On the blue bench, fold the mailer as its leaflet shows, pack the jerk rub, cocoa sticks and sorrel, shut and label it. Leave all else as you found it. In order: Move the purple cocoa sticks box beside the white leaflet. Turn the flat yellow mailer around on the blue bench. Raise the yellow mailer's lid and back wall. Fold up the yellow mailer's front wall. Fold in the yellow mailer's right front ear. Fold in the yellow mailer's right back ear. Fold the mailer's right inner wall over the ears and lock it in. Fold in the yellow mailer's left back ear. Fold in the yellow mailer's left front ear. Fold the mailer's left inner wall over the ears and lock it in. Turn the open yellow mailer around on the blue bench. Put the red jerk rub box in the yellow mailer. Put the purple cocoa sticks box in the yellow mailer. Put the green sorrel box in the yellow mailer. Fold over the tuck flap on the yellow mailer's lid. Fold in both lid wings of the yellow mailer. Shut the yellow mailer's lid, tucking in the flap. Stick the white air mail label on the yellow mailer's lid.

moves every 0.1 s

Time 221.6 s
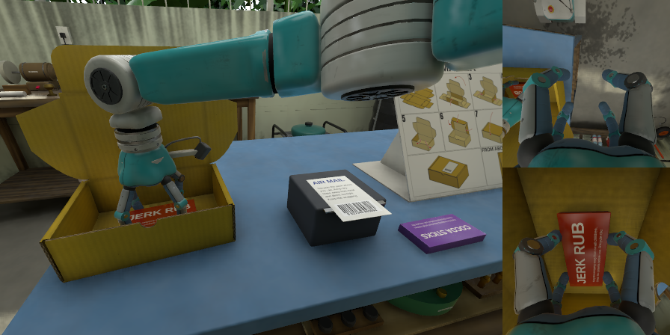C526 R461558325500600500456500410084t500449623i545500623m500546623r452500623e529493302 L423519284500600500458500409065t500539623i539500623m500461623r462500623e374484233 E480526

Rt499506500i490501499m495486499r515501499
Rt499506500i490502499m495486499r515502499
Rt499506500i490502499m495486499r515502499
Rt499506500i490502499m495486499r515502499
Rt500503500i494501500m497491500r509501500
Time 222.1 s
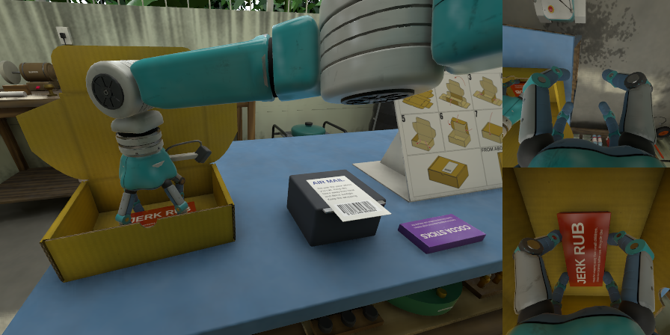C526 R461559325500600500456500410084t500449623i545500623m500547623r452500623e529494302 L423519284500600500458500409065t500539623i539500623m500461623r462500623e374484233 E480526

Rt500501500i499500500m500498500r502500500
Rt500499500i501500500m500501500r499500500
Rt500497500i502500500m500502500r498500500
Rt500496500i503500500m500503500r497500500
Rt500494500i509500500m500508500r494500500
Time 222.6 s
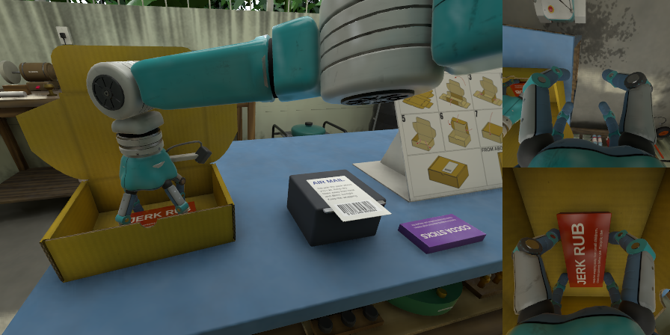C526 R461559325500600500456500410090t500446623i548500623m500550623r449500623e529494302 L423519284500600500458500409065t500539623i539500623m500461623r462500623e374484233 E480526

Rt500487500i520500500m500517500r484500500
Rt500482500i524500500m500523500r479500500
Ri517500499m500517499
Ri508500499m500508499r492500499
Rt500499500
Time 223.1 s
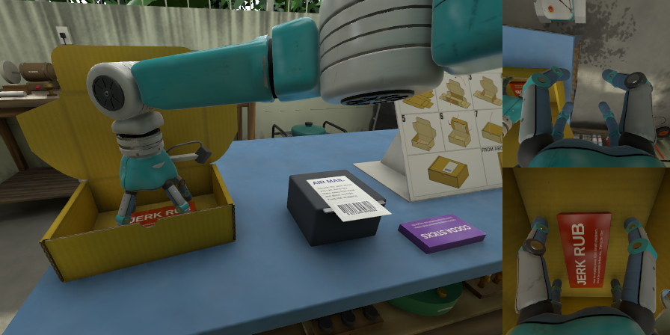C526 R461559325500600500456500410126t500427623i572500623m500573623r427500623e529494302 L423519284500600500458500409065t500539623i539500623m500461623r462500623e374484233 E480526

hold
hold
hold
E495500
E475500
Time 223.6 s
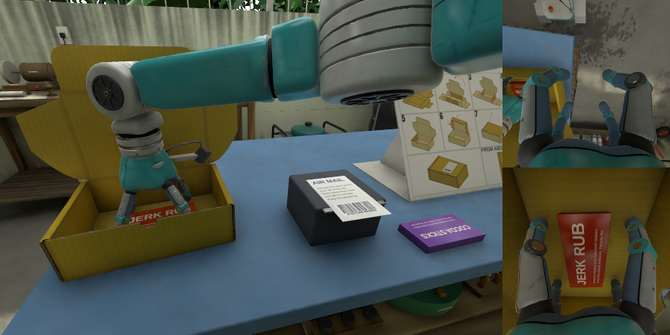C526 R461559325500600500456501410126t500427623i573500623m500573623r427500623e529494302 L422519284500600500458500409065t500539623i539500623m500461623r462500623e374484233 E480526

E447500
E427500
R501499499 E428500
E450500
hold
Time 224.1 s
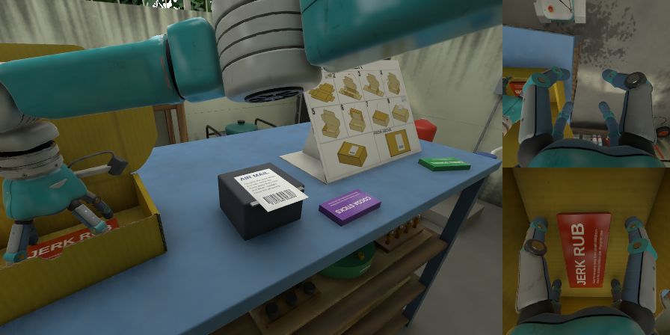C526 R432559307500600500486500401126t500427623i573500623m500573623r427500623e504494307 L408519257500600500488500401065t500539623i539500623m500461623r462500623e377484194 E462526

hold
hold
hold
hold
hold
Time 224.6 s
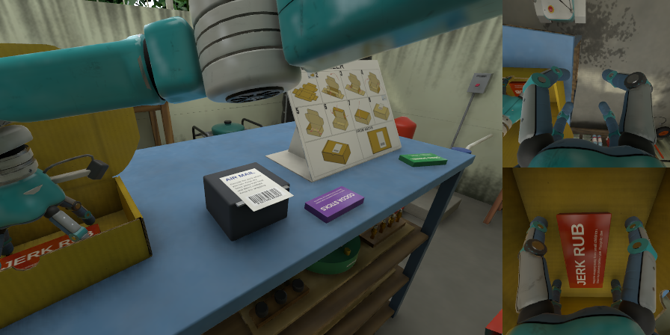C526 R429559305500600500489501401126t500427623i573500623m500573623r427500623e501494307 L407519254500600500491500400065t500539623i539500623m500461623r462500623e378484189 E460526

R500482499
R500465499
R500458500e501478511
R501460499e501478510
R502461500
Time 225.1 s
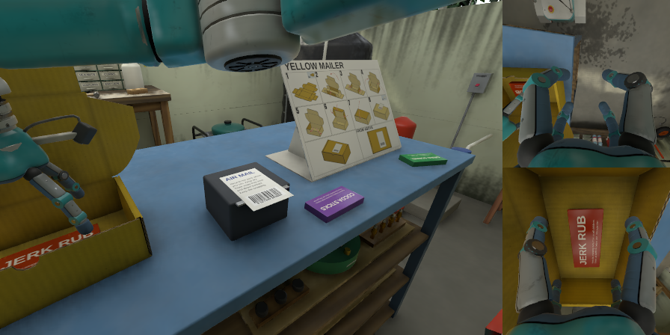C526 R429543305500600501489501401126t500427623i573500623m500573623r427500623e501485311 L407519254500600500491500400065t500539623i539500623m500461623r462500623e378484189 E460526

R507464501
R521476506499501500500
R537489510
R547496514500501500500
R550498514500501500500
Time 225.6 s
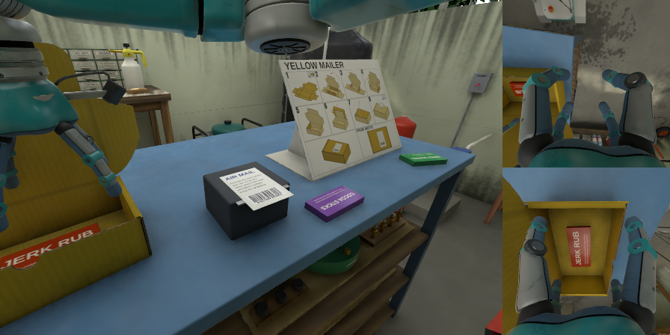C526 R443533309500600500488500401126t500427623i573500623m500573623r427500623e514483323 L407519254500600500491500400065t500539623i539500623m500461623r462500623e378484189 E460526

R551499514500501500500
R551499514500501499500
R550499514500501499500e547499520
R550500514499501500500
R550500514499501500500
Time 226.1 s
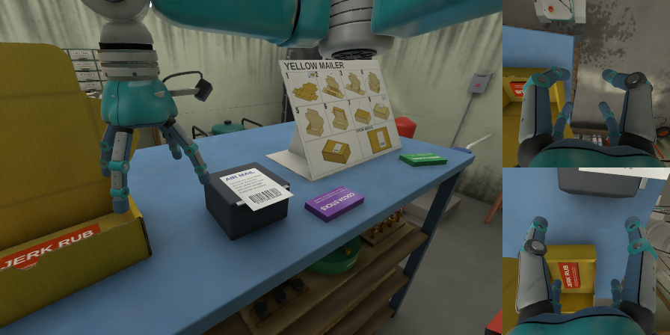C526 R470533317499600500486500401126t500427623i573500623m500573623r427500623e541484336 L407519254500600500491500400065t500539623i539500623m500461623r462500623e378484189 E460526

R551499514500501499500
R550498514500501499500
R550499514500501500500
R550499514500501500500
R551499514500501499500
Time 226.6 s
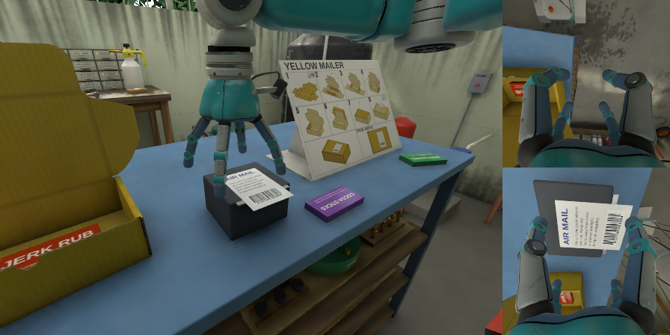C526 R497533325500600500484500401126t500427623i573500623m500573623r427500623e569481339 L407519254500600500491500400065t500539623i539500623m500461623r462500623e378484189 E460526

R550499514
R550499515500501500500
R551499515500502500500
R551499514
R550499514
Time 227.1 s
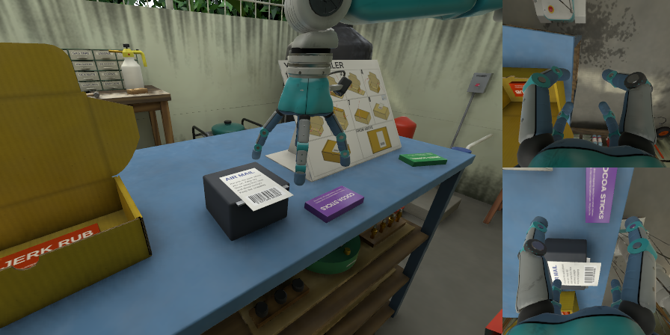C526 R524534333500600500481500402126t500427623i573500623m500573623r427500623e597471331 L407519254500600500491500400065t500539623i539500623m500461623r462500623e378484189 E460526

R548500514500501500500
R539507511
R528515508
R515524504
R505528501
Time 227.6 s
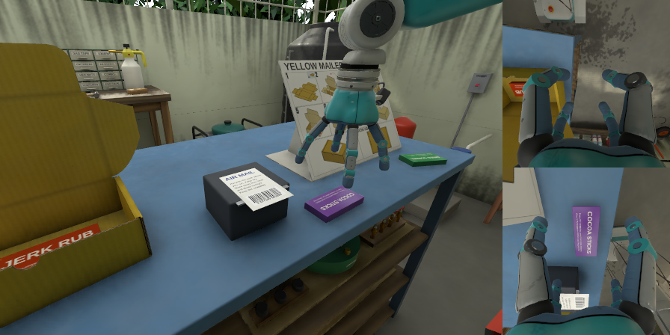C526 R542540339499600500480500402126t500427623i573500623m500573623r427500623e610463322 L407519254500600500491500400065t500539623i539500623m500461623r462500623e378484190 E460526

R501518500
R500506500
R500499499
hold
R501500500t500505500i495500500m500495500r505500500
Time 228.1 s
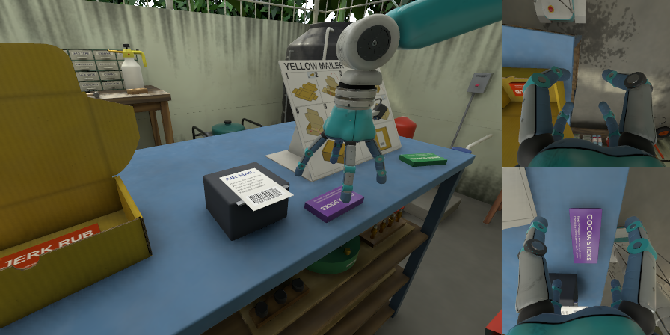C526 R543545339500600500480500402126t500427623i573500623m500573623r427500623e609466323 L407519254500600500491500400065t500539623i539500623m500461623r462500623e378484190 E460526

R503510502t500512500i488500500m500488500r513500500
R505520504i488500500m500488500
R505523504t500509500i489500500m500489500r512500500
R505521503t500506500i489500500m500489500r512500500
R502517501500500500500t500506500i488500500m500488500r512500500
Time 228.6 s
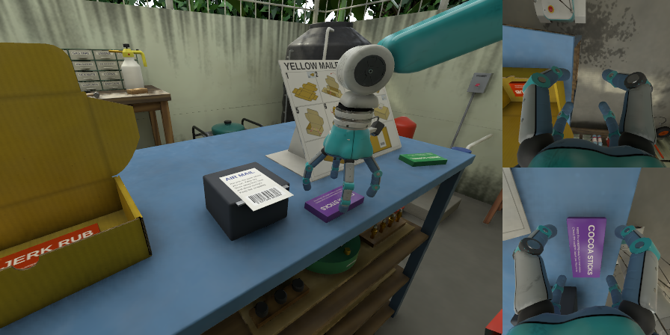C526 R544555341500600500480500402103t500441624i557500623m500557623r444500623e609471324 L407519254500600500491500400065t500539623i539500623m500461623r462500623e378484189 E460526

R501514500t500505499i489500500m500489500r512500500
R501508500t500506499i489500500m500489500r512500500
R501502500t500507500i488500500m500488500r512500500
Rt500509500i501500500m500501500r499500500
Rt500509500i503500500m500502500
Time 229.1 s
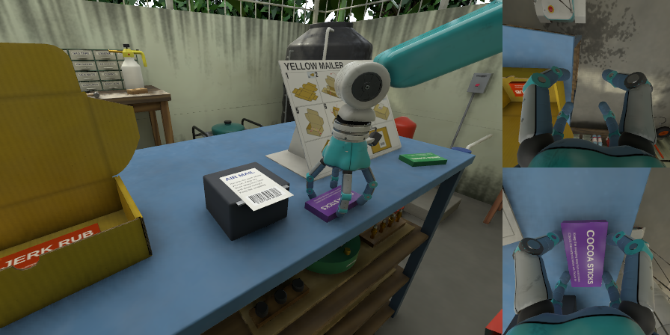C526 R545559341500600500480500402083t500450623i544500624m500546624r454500623e608474324 L407519254500600500491500400065t500539623i539500623m500461623r462500623e378484190 E460526

Rt500498500i496500500m500496500r504500500
Rt500499500i487500498m500487499r511500499
Rt500503500i480501497m500481497r515500498
Rt500508499i483501497r515500498
Ri487501498m500486498r515500498
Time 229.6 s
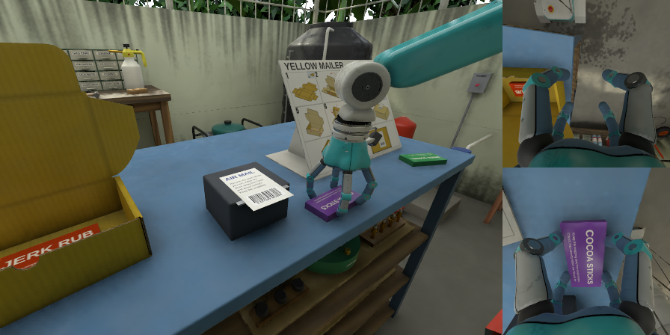C526 R545559341500600500480500402080t500451623i541500623m500544623r454500623e608474324 L407519254500600500491500400065t500539623i539500623m500461623r462500623e378484189 E460526

Ri488501498r516500498
Ri488501498
Ri488501498
hold
hold
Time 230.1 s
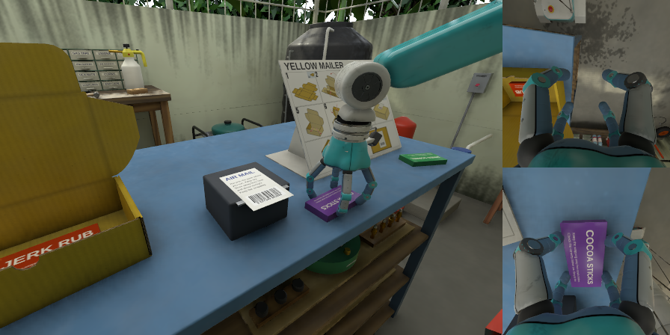C526 R545559341500600500480500402079t500451623i542500623m500544623r454500623e608474324 L407519254500600500491500400065t500539623i539500623m500461623r462500623e378484189 E460526

R500486500
R500472500
R500458499
R499451498
R492454497
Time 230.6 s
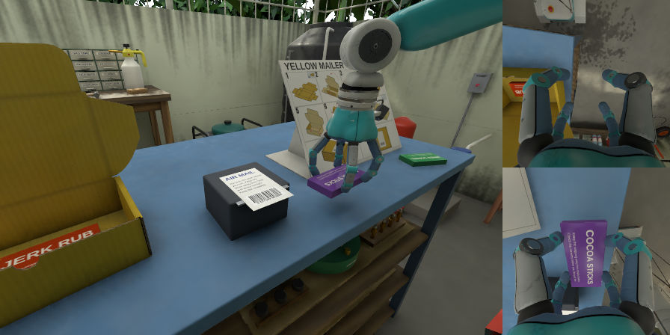C526 R544543341500600501480500402079t500451623i542500623m500544623r454500623e610464322 L407519254500600500491500400065t500539623i539500623m500461623r462500623e378484190 E460526

R482464494
R468480490e481510515
R455493486500499500500e468523524
R449499484
R448499484500499500500
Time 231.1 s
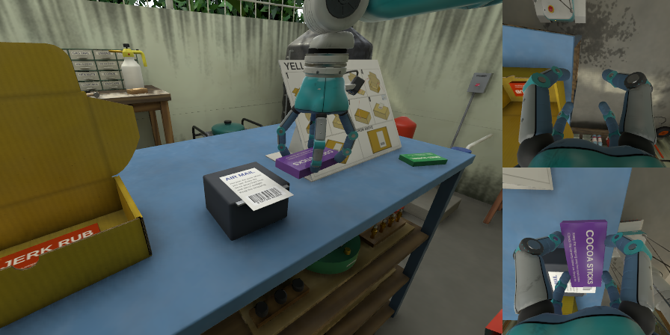C526 R526534335500600500482500402079t500451623i542500623m500544623r454500623e598470330 L407519254500600500491500400065t500539623i539500623m500461623r462500623e378484189 E460526

R449500483
R449500483500499500500
R449499483500499501500
R450499483500499501500
R450499484
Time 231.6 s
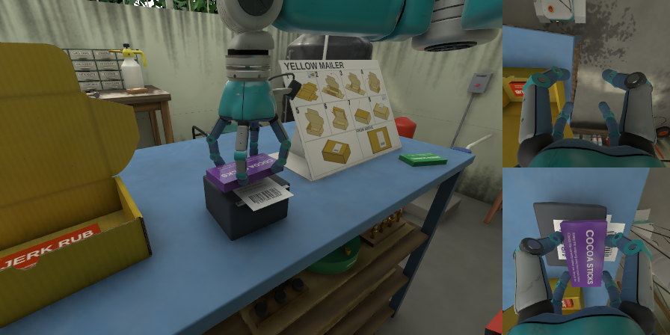C526 R498534326500600500483500401079t500451623i542500623m500544623r454500623e570482338 L407519254500600500491500400065t500539623i539500623m500461623r462500623e378484189 E460526

R449499484500499500500
R449499483500498500500
R449499483
R450499483
R450499483500499501500
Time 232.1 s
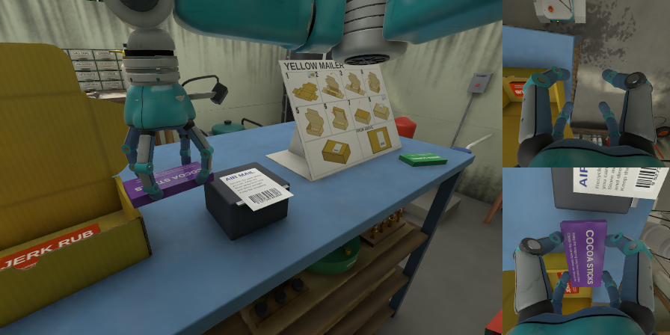C526 R473535319501600500485500401079t500451623i542500623m500544623r454500623e540486335 L407519254500600500491500400065t500539623i539500623m500461623r462500623e378484189 E460526

R450499484
R449499484501499501500
R450499483
R450499483500498500500
R450498484
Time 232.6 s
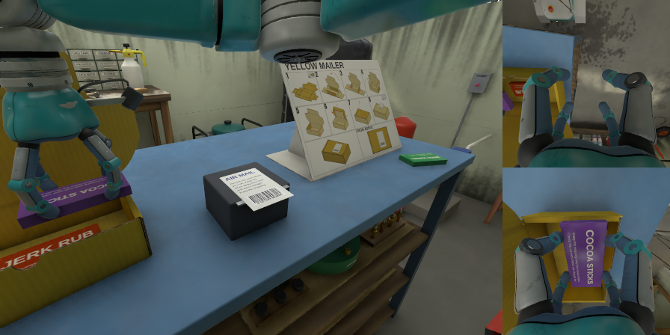C526 R445535310500600500487500401079t500451623i542500623m500544623r454500623e513485322 L407519254500600500491500400065t500539623i539500623m500461623r462500623e378484189 E460526

R453498485500499501500
R471499490
R491499497501500501500
hold
R501498500
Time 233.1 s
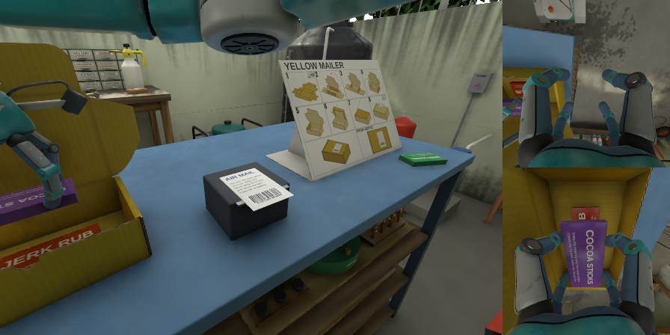C526 R429535305500600500489500401079t500451623i542500623m500544623r454500623e501482312 L407519254500600500491500400065t500539623i539500623m500461623r462500623e378484189 E460526

R500501499
R501515499
R502531500
R502538500
R501535500
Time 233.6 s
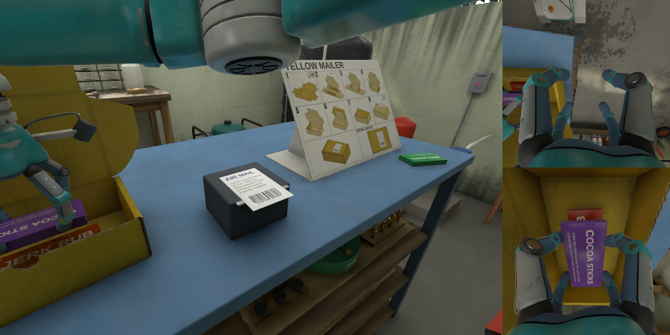C526 R429547305500600500489500401079t500451623i542500623m500544623r454500623e502488310 L407519254500600500491500400065t500539623i539500623m500461623r462500623e378484189 E460526

R501525499e498509495
R501515500
R500506500
hold
hold
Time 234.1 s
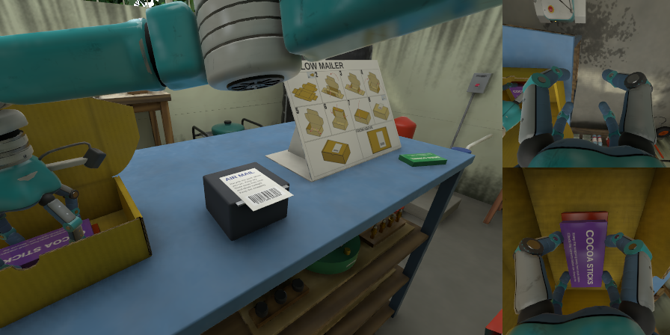C526 R429554305500600500489500401079t500451623i542500623m500544623r455500623e501491309 L407519254500600500491500400065t500539623i539500623m500461623r462500623e378484190 E460526

hold
Rt500504500i494500499m499493499r508500499
Rt500499500i499500500m500499500r500500501
Rt500498500i501500500m500501500r498500500
Rt500497500i502500500m500502500r497500500
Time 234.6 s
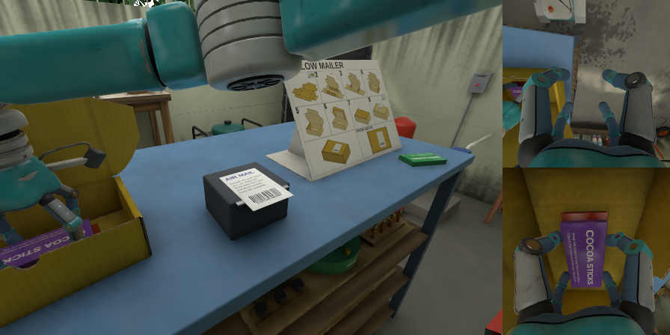C526 R429555305500600500489500401082t500450623i543500623m500545623r453500624e501491309 L407519254500600500491500400065t500539623i539500623m500461623r462500623e378484190 E460526

Rt500497500i504500500m500504500r497500500
Rt500493500i512500500m500510500r493500500
Rt500485500i521500500m500520500r484500500
Rt500481500i525500500m500524500r478500500
Ri519500499
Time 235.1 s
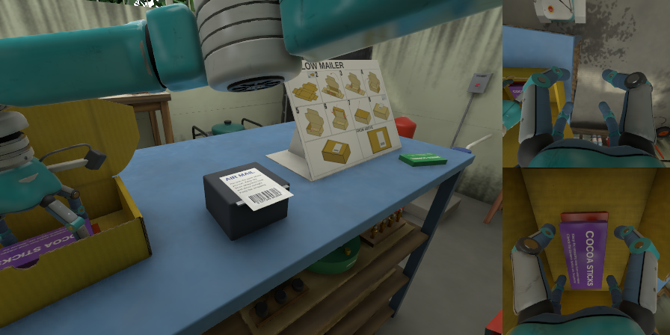C526 R429555305500600500489500401117t500434623i562500624m500564624r437500624e501491308 L407519254500600500491500400065t500539623i539500623m500461623r462500623e378484189 E460526

Ri510500499
Rt500498500i503500500m500502500
hold
hold
hold
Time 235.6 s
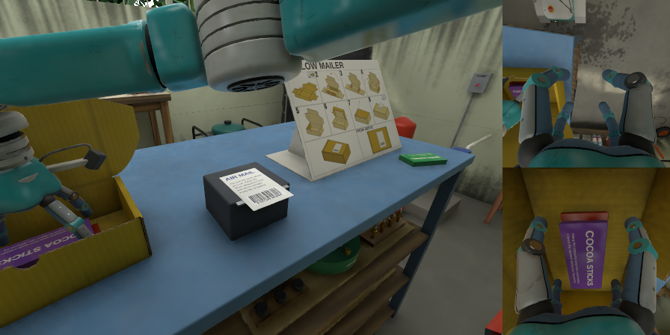C526 R429555305500600500489500401126t500427623i573500623m500573623r427500623e501491308 L407519254500600500491500400065t500539623i539500623m500461623r462500623e378484189 E460526

hold
hold
R501481499
R500464499
R500457500
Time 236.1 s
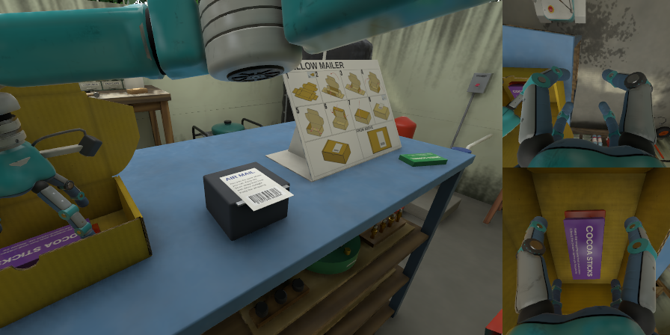C526 R429548305499600500489500401126t500427623i572500623m500573623r427500623e502488310 L407519254500600500491500400065t500539623i539500623m500461623r462500623e378484189 E460526

R503460500
R512467503
R524476507
R538487513
R547495516
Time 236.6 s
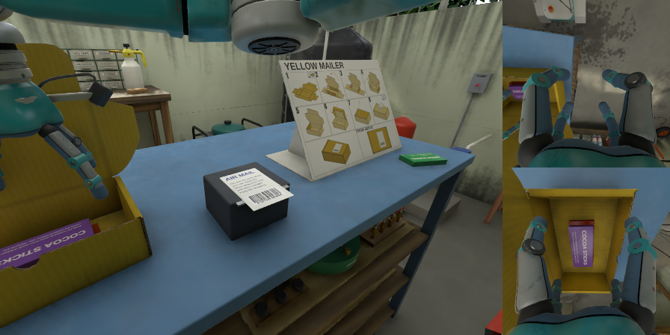C526 R439533308499600501489500401126t500427623i572500623m500573623r427500623e511483321 L407519254500600500491500400065t500539623i539500623m500461623r462500623e378484189 E460526

R551499517
R552499517
R553499517e549500524
R552499517
R552499517
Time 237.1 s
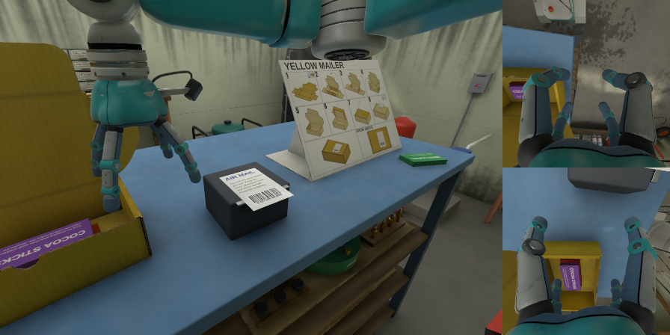C526 R467533318499600501489500401126t500427623i572500623m500573623r427500623e537484335 L407519254500600500491500400065t500539623i539500623m500461623r462500623e378484189 E460526

R552498517
R552498517
R552499517
R551499518
R551499518
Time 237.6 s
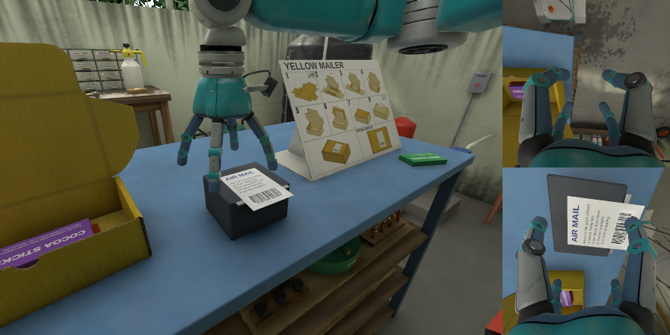C526 R495533328499600501489500401126t500427623i572500623m500573623r427500623e567482339 L407519254500600500491500400065t500539623i539500623m500461623r462500623e378484189 E460526

R552498517
R552498517500500499500
R552499518
R551499518500501499500
R552499518500505500500
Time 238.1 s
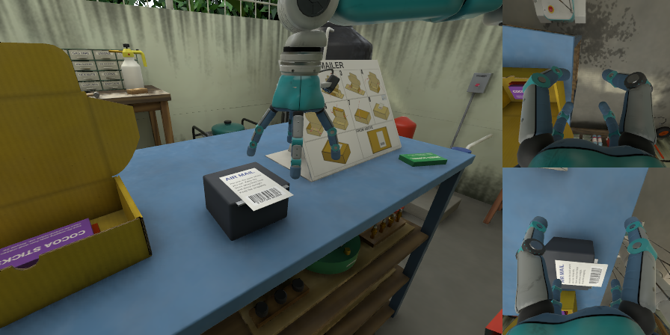C526 R522533338500600500488500401126t500427623i572500623m500573623r427500623e595473332 L407519254500600500491500400065t500539623i539500623m500461623r462500623e378484189 E460526

R551498520500508500500
R550499521500513500500
R549499523500518500500
R549499524500522500500
R549499525500526500500
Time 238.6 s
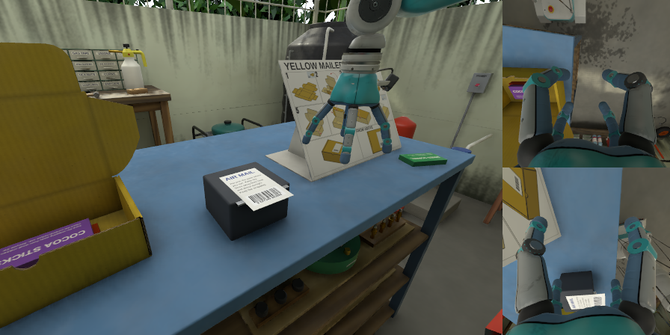C526 R547533349500600500466500406126t500427623i572500623m500573623r427500623e612458319 L407519254500600500491500400065t500539623i539500623m500461623r462500623e378484189 E460526

R548499526500530500500
R547499527500532499500
R548499526500533499500
R548500526500533500500
R547499527500532500500
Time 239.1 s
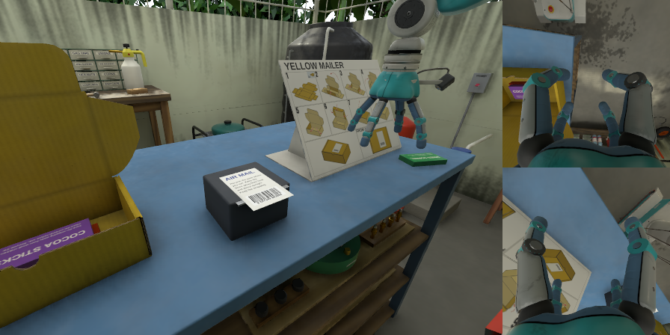C526 R573533363500600500420500440126t500427623i572500623m500573623r427500623e616450313 L407519254500600500491500400065t500539623i539500623m500461623r462500623e378484189 E460526

R548499527500532500500
R547499526501532500500
R547499526501533499500
R547500526500533499500
R548500527500532500500
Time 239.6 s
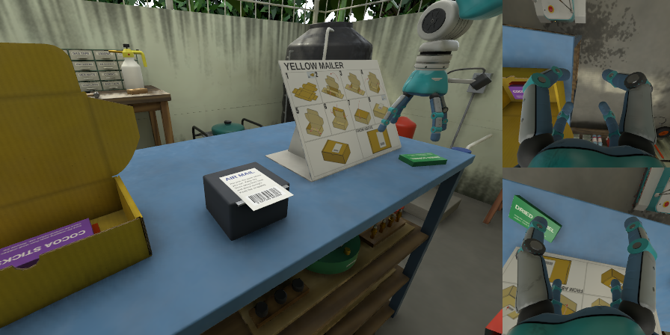C526 R601534379500600500400500504126t500427623i572500623m500573623r427500623e616453314 L407519254500600500491500400065t500539623i539500623m500461623r462500623e378484190 E460526

R547500527501532500500
R546500526501532499500
R538505522501526499500e486525516
R528514516502519499500e487524513
R516523509504511498500e494520508
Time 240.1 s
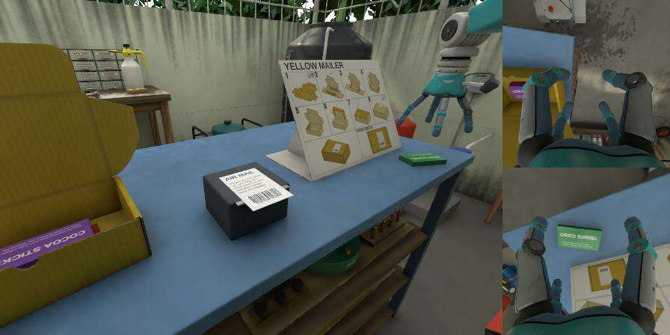C526 R622537392500600501415499552126t500427623i572500623m500573623r427500623e611467321 L407519254500600500491500400065t500539623i539500623m500461623r462500623e378484189 E460526

R507529501504504498500
R502518499
R500505499501500499500
R500499500
hold
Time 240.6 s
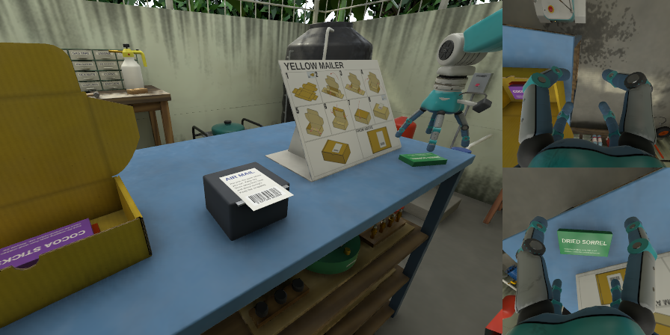C526 R623545392502600504417500556126t500427623i572500623m500573623r427500623e611470322 L407519254500600500491500400065t500539623i539500623m500461623r462500623e378484189 E460526

hold
R500508501500502500500t500505500i496500500m500496500r504500500
R500518503500503501500t500513500i488500500m500488500r512500500
R501521504499503501500i488500500
R501518503499503500500t500510499i489500499m500490499r510500499
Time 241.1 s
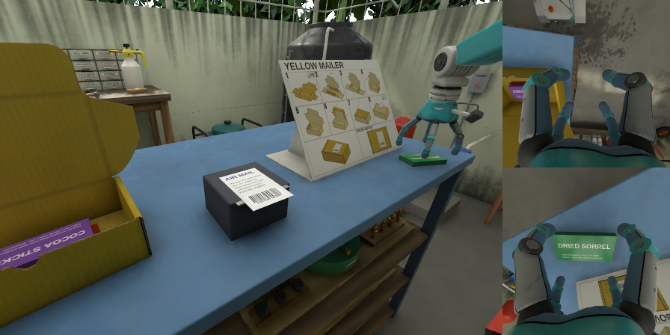C526 R624553394502600503419499559110t500439623i561500623m500562624r439500624e608476324 L407519254500600500491500400065t500539623i539500623m500461623r462500623e378484189 E460526

R500514501500502500500t500506499i489500499m500490499r510500499
R500511500500501500500t500505500i489500500m500489500r511500500
R501510499t500505500i487500500m500488500r512500500
R500509500t500506500i487500500m500488500r512500500
R500505500t500507500i488500500m500488500r512500500
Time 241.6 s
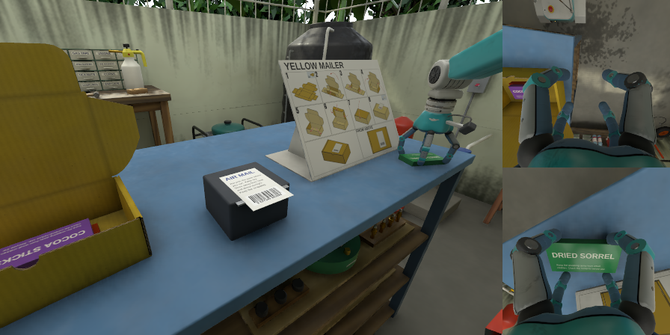C526 R623559394502600503420500560085t500448623i545500623m500546623r454500623e604483326 L407519254500600500491500400065t500539623i539500623m500461623r462500623e378484189 E460526

Rt500508500m500492500r512500500
Rt500509500i501500500m500502500r499500500
Rt500498501i498500500m500498500r501500500
Rt500501500i491500499m500491499r507500499
Rt500504500i485500498m500484498r515500498
Rt500508499i483500497m500484497r516500497
Ri484500498m500485498
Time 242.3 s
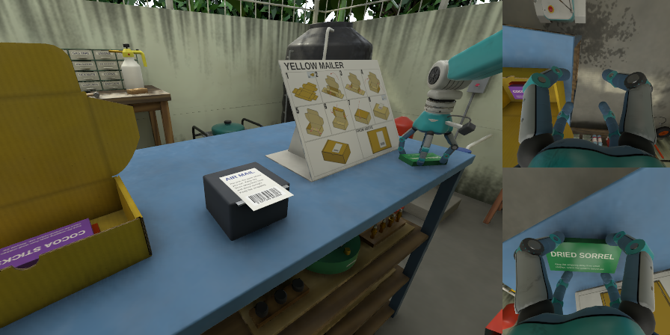C526 R623559394502600503420500560079t500452623i544500623m500544623r459500623e604483326 L407519254500600500491500400065t500539623i539500623m500461623r462500623e378484189 E460526

Rr513500498
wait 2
R501486499
R501472499
R501457499
R498451499
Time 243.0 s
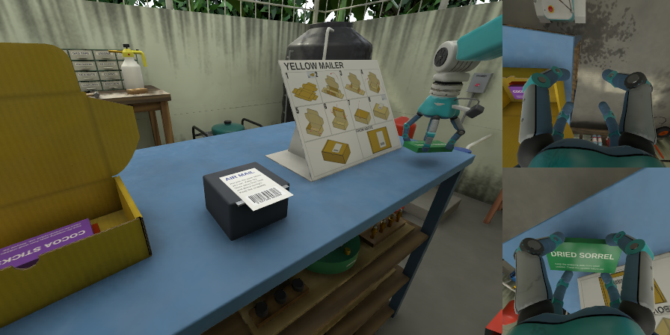C526 R624549394502600503420500560078t500452623i544500623m500544623r459500623e608476324 L407519254500600500491500400065t500539623i539500623m500461623r462500623e378484190 E460526

R492454495
R484464490t500504500
R472479482r503500499
R462492476
R472498482
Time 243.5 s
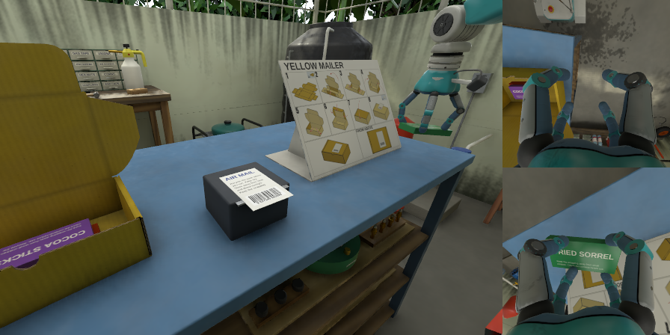C526 R610534386502600503420500560072t500459623i544500623m500544623r472500621e615458316 L407519254500600500491500400065t500539623i539500623m500461623r462500623e378484190 E460526

hold
R499500500500500501500
hold
hold
R496508497
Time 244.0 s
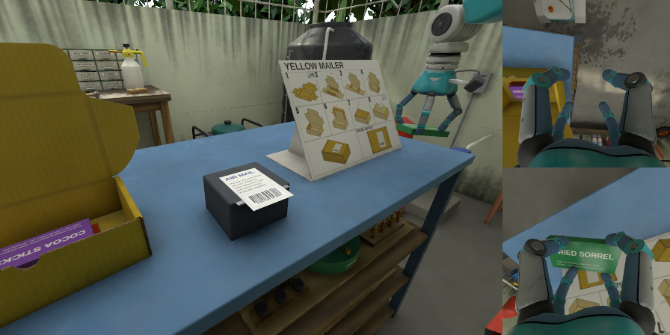C526 R609534386502600503420499560072t500459623i544500623m500544623r472500621e616456316 L407519254500600500491500400065t500539623i539500623m500461623r462500623e378484190 E460526

R493518494
R492522493499500501500
R492521493499500501500
R491521493499500501500
R491522493
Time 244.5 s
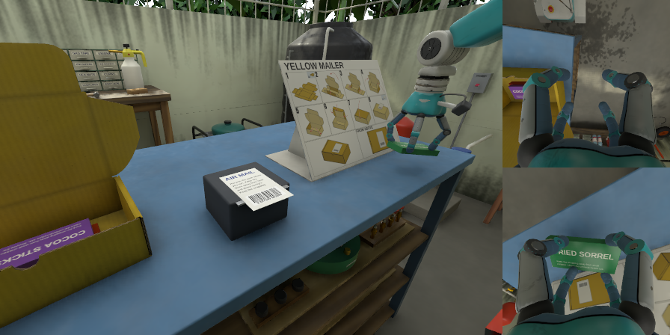C526 R604546382500600502420499560072t500459623i544500623m500544623r472500621e615460317 L407519254500600500491500400065t500539623i539500623m500461623r462500623e378484189 E460526

R492522493499500500500
R492521493499500500500
R494517495
R496514497
R499511499
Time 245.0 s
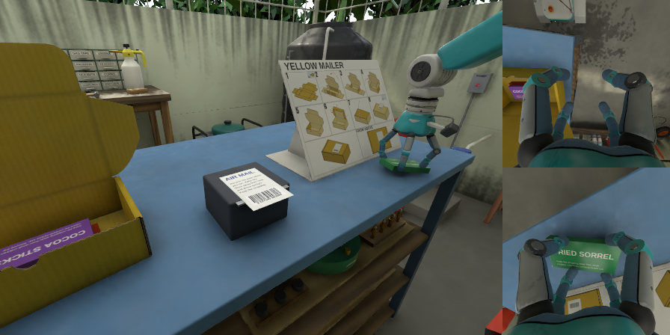C526 R601557380500600501420500560072t500459623i544500623m500544623r472500621e615466318 L407519254500600500491500400065t500539623i539500623m500461623r462500623e378484189 E460526

R500509499
R500507499499500501500
R501506499
hold
hold
Rt500499501i485500498m500486498r499500502
